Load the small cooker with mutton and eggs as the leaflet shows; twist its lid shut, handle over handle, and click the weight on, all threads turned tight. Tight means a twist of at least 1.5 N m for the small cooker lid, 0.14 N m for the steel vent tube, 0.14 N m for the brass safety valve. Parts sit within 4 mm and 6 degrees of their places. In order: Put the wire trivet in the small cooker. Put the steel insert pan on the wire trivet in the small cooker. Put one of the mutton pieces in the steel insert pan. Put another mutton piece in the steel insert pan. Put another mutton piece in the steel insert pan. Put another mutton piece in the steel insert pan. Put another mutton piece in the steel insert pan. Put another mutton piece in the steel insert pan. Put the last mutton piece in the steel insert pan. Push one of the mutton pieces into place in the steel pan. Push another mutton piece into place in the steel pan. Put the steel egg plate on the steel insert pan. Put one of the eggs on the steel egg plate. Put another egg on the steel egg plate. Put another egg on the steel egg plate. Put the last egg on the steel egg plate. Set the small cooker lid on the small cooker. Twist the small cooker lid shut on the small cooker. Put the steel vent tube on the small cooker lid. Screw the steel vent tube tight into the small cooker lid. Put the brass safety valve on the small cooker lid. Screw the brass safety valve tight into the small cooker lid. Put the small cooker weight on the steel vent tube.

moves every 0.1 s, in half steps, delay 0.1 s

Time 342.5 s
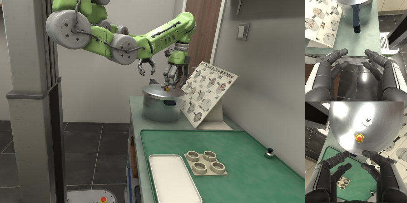C520 R535558465495600504565500576031t518476647i518523647m482522646r482478646e478520421 L501568577524574437403514479040t518528647i518472647m482472646r482528646e454512546

R554524425504420507500
R554524425502418508500
R553524432501418506500
R552522439501418506500
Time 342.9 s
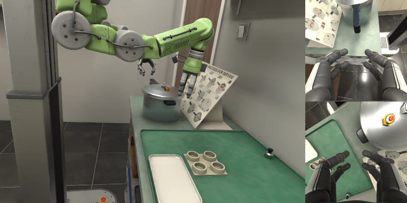C520 R546563450487599502514500599031t518476647i518523647m482523647r482477646e485515418 L501568577524574437403514479040t518528647i518472647m482472646r482528646e454512546

R555522445499418507500
R558522450497418508500
R560522455496418506500
R563522461496418505500
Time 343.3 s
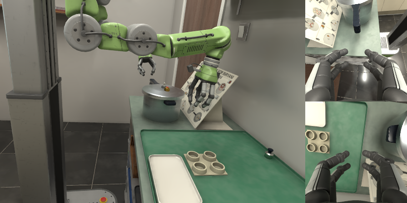C520 R558568439483598493458499591031t518476647i518523647m482523647r482477646e497509419 L501568577524574437403514479040t518528647i518472647m482472646r482528646e453512546

R567522463493418504500
R568522467493418504500e553494515
R570522471492418502500
R570522471492420502500
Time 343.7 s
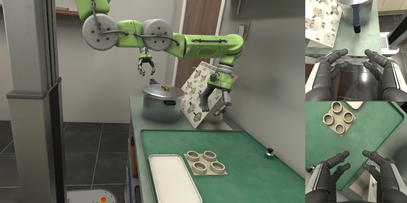C520 R572573432486597480415499553031t518476647i518523647m482523647r482477646e508506422 L501568577524574437403514479040t518528647i518472647m482472646r482528646e453512546

R572520470493418499500
R570522471492418497500
R570522471491418496500
R570522471491418496500
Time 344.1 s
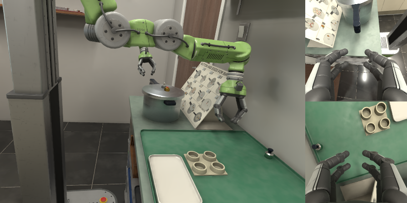C520 R587577425499595470400499499031t518476647i518523647m482523647r482477646e514505422 L501568577524574437403514479040t518528647i518472647m482472646r482528646e453512546

R570522471493418495500
R570522471493418495500
R569522469494418492500
R569522469494418492500
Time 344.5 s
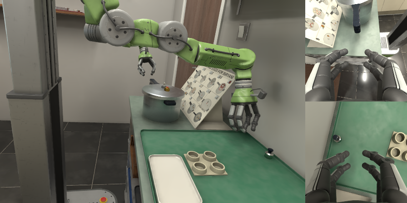C520 R602582419518594470417499445031t518476647i518523647m482523647r482477646e517507419 L501568577524574437403514479040t518528647i518472647m482472646r482528646e453512546

R563522470495424491500
R559518474497432490500
R545514479498446492500
R532508484499462494500
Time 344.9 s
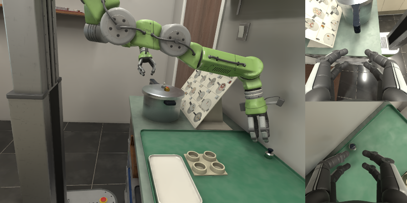C520 R615586414535592481454499411031t518476647i518523647m482523647r482477646e519509414 L501568577524574437403514479040t518528647i518472647m482472646r482528646e453512546

R516502492500480496500
R504500498500492496500
R498498501501498497500
hold
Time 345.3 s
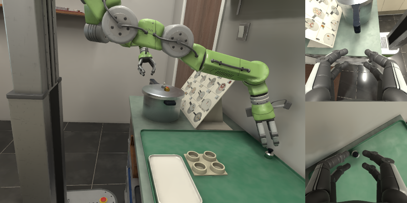C520 R619587413540591485466499406031t518476647i518523647m482523647r482477646e520509413 L501568577524574437403514479040t518528647i518472647m482472646r482528646e453512546

R497502499
R497518499e504508500
R497534499
R497540499
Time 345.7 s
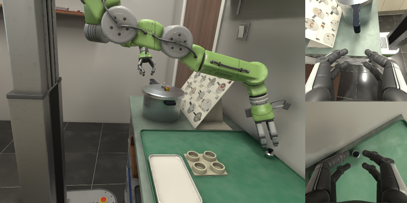C520 R619590413540591485466500406031t518476647i518523647m482523647r482477646e520511413 L501568577524574437403514479040t518528647i518472647m482472646r482528646e453512546

R497532499502498499500
R497522499
R496512497
R496506497
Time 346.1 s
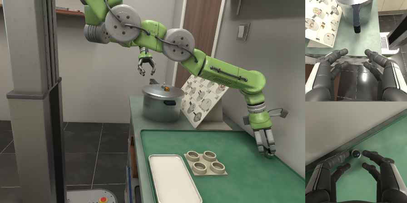C520 R619596413540591486467500406031t518476647i518523647m482523647r482477646e522511413 L501568577524574437403514479040t518528647i518472647m482472646r482528646e453512546

R495508498
hold
hold
hold
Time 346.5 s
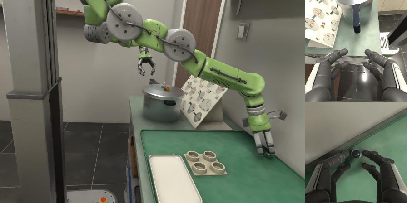C520 R619598413540591486467501406031t518476647i518523647m482523647r482477646e522512413 L501568577524574437403514479040t518528647i518472647m482472646r482528646e453512546

Rt500506500i500494500m500494500r500505500
Rt500512500i500488500m500488500r500511500
Rt500503499i500495499m500495499r500503499
Rt500506497i500490496m500490496r500510497
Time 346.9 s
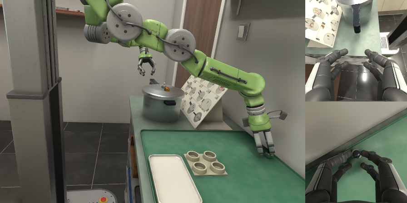C520 R619597413540591486467501406017t518484647i518517647m482515647r482484646e522512413 L501568577524574437403514479040t518528647i518472647m482472646r482528646e453512546

Rt500508496i500487494m500488494r500512495
Ri500487495m500489496
Ri500489496
Ri500488496r500503499
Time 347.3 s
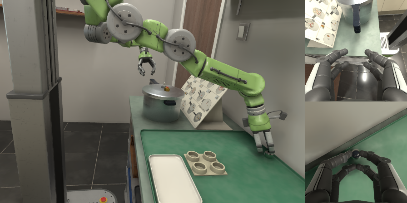C520 R619598413540591486467501406014t518485646i518515646m482506643r482493643e522512413 L501568577524574437403514479040t518528647i518472647m482472646r482528646e453512546

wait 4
R496496497
hold
hold
R487474500e478522500
R472452507
R442444519
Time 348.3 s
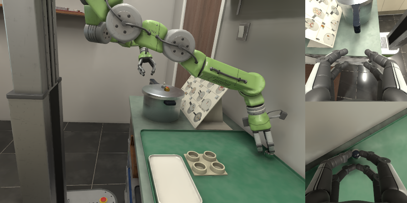C520 R618594414540591486467501406014t518484646i518514646m482506643r482493643e517515413 L501568577524574437403514479040t518528647i518472647m482472646r482528646e453512546

R414448531
R391452538498498501500
R383452544
R379456544501498502500
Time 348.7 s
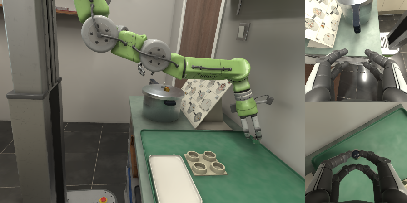C520 R600584420541590486468500405014t518484646i518514646m482506643r482493643e496524414 L501568577524574437403514479040t518528647i518472647m482472646r482528646e453512546

R380456546501498502500
R379456544
R380456546499498503500
R383456549499498503500
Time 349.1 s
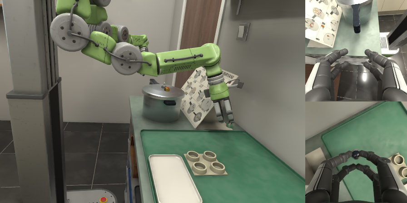C520 R576574430541590487469501405014t518484646i518514646m482506643r482493643e475527413 L501568577524574437403514479040t518528647i518472647m482472646r482528646e454512546

R384456555499498503500
R393454567501498502500
R400454576501498502500e463496499
R412454588499498503500e483496511
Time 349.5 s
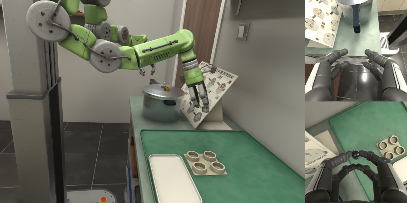C520 R554565443542590488471501404014t518484646i518514646m482506643r482493643e463525411 L500568577524574437403514479040t518528647i518472647m482472646r482528646e454512546

R420458598499498503500e499496525
R426458606501496502500
R427460607e510488542
R425464608501498502500e511486553
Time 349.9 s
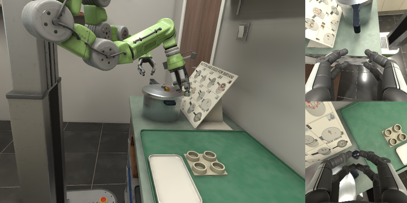C520 R538556463542590489473501404014t518484646i518514646m482506643r482493643e463524417 L501568577524574437403514479040t518528647i518472647m482472646r482528646e454512546

R425472608501498502500
R430482599
R438490586501498502500
R452496565
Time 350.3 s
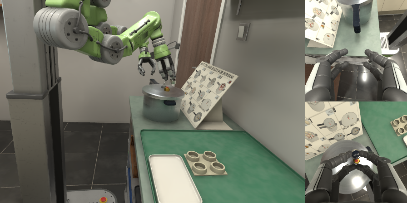C520 R524551484541590489474500404014t518484646i518514646m482506643r482493643e464520428 L501568577524574437403514479040t518528647i518472647m482472646r482528646e454512546

R468496543
R481498521
hold
R497500499500498500500
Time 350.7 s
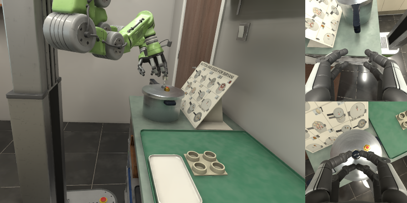C520 R518551493541591489474500403014t518484646i518514646m482506643r482493643e464519432 L501568577524574437403514479040t518528647i518472647m482472646r482528646e454512546

hold
R499498498
hold
R498498496
R498502496
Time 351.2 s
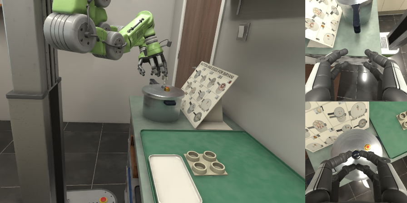C520 R518551493541591489475500403014t518484646i518514646m482506643r482493643e464519432 L501568577524574437403514479040t518528647i518472647m482472646r482528646e454512546

R499508494
R499512494
R497512495
R498510496
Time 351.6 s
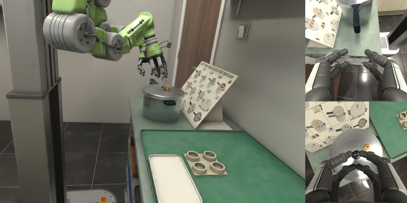C520 R519553492541591489475500403014t518484646i518514646m482506643r482493643e464520431 L501568577524574437403514479040t518528647i518472647m482472646r482528646e454512546

R499510498
R499508498
hold
hold
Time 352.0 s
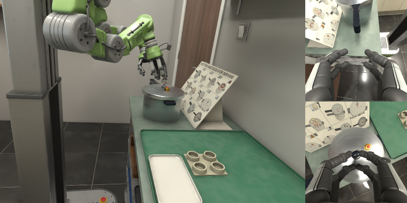C520 R519555492541591489475500403014t518484646i518514646m482506643r482493643e464522431 L501568577524574437403514479040t518528647i518472647m482472646r482528646e454512546

hold
R498504496
R498508496
R498514496
R496514497
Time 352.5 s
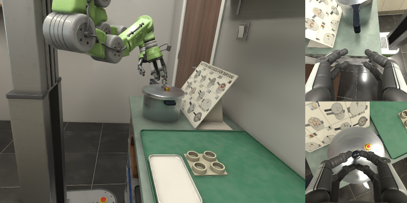C520 R519556492541591489475500403014t518484646i518514646m482506643r482493643e463522431 L501568577524574437403514479040t518528647i518472647m482472646r482528646e454512546

R499516498
R499516498
R496520497
R496524497
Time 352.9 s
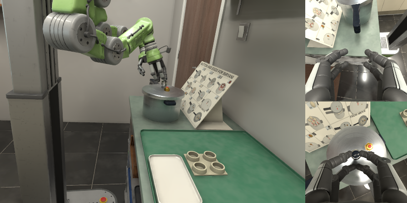C520 R519558492542590490475501403014t518485645i518515645m482506643r482493643e463524431 L500568577524574437403514479040t518528647i518472647m482472646r482528646e454512546

R496528497
R496528497
R497526499
R497526499
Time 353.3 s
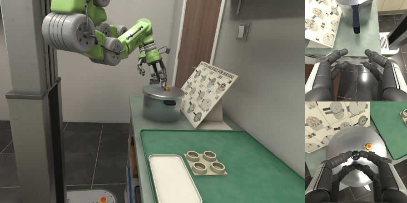C520 R519559492543590490474501403013t518485645i518515644m482506643r482493643e463524431 L500568577524574437403514479040t518528647i518472647m482472646r482528646e454512546

hold
hold
R496528497
R496532497
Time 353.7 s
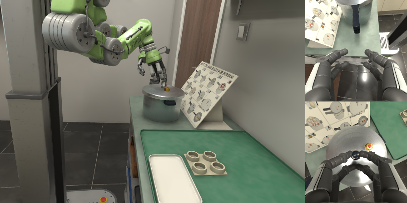C520 R519559492543589489474501403013t518486645i518515644m482506643r482493643e463524431 L500568577524574437403514479040t518528647i518472647m482472646r482528646e454513546

R496536497
R496538497
hold
hold
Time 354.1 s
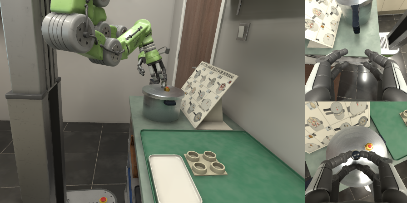C520 R519559492544589490475501403013t519486645i518515643m482506643r482493643e463525431 L500568577524574437403514479040t518528647i518472647m482472646r482528646e454512547

R497524499
R496512497t500505499i500491499m500498499r500502499
R497502499t500502500i500497500m500499500r500501500
R496492497t500499500i500501500m500501500r500499500
R496488497502500504500
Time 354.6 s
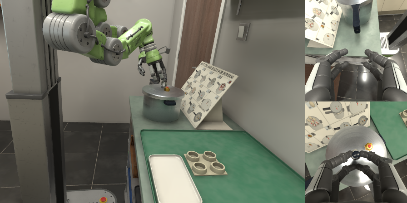C520 R519559492542590489475500403015t519486646i518516644m482506643r482492643e463524431 L501568577524574437403514479040t518528647i518472647m482472646r482528646e454513547

R496482497t500501499i500498499m500499500r500501500
R498474496t500501499i500498499m500500499r500500499
R497466495t500498499i500502499m500503500r500497500
R492456497t500490501i500511501m500515502r500486502
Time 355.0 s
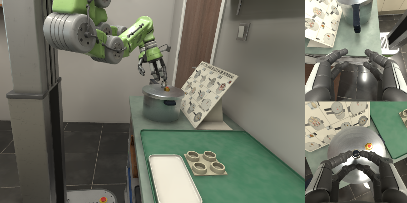C520 R519555492541591490475500403015t519485645i518516644m482507643r482492643e464521431 L500568577524574437403514479040t518528647i518472647m482472646r482528646e453512546

R485448501t500489501i500512502m500518503r500484503
R465446507t500491501i500509502m500516503r500486503
R446452512t500495501i500504502m500510502r500491502e488474511
R431460515e485482514
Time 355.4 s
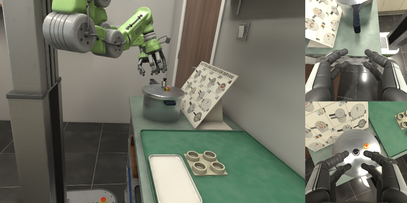C520 R514545493541591490475501403037t519474646i518527646m482524646r482476646e462515432 L501568577524574437403514479040t518528647i518472647m482472646r482528646e454512546

R431466515e483484515
R438472511r500498500e485480510 Le501502502
R451478510m500501500
R463484508
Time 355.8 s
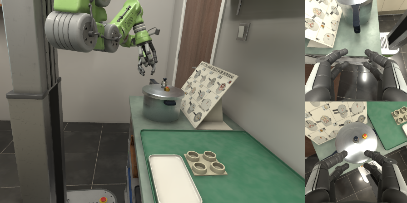C520 R501538497541591490475501403040t519472647i518528647m482527646r482473646e459512434 L500568577524574437403514479040t518528647i518472647m482472646r482528646e454512546

R476490506
R487494502
hold
hold
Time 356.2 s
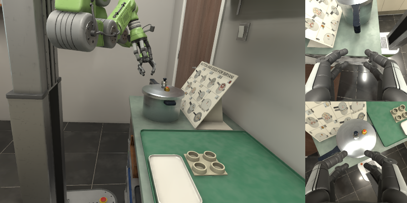C520 R497537498541591490475500403040t519472647i518528647m482528646r482472646e458510434 L501568577524574437403514479040t518528647i518472647m482472646r482528646e454512546

hold
hold
hold
hold
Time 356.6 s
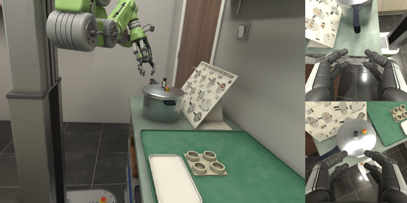C520 R497537498541591490475500403040t519472647i518528647m482528646r482472646e458510434 L501568577524574437403514479040t518528647i518472647m482472646r482528646e454512546

hold
hold
hold
hold
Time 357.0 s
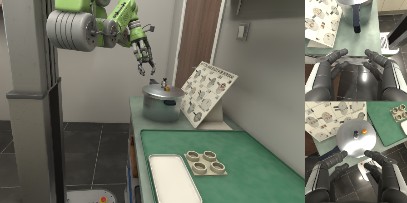C520 R497537498541591490475500403040t519472647i518528647m482528646r482472646e458510434 L501568577524574437403514479040t518528647i518472647m482472646r482528646e454512546

done
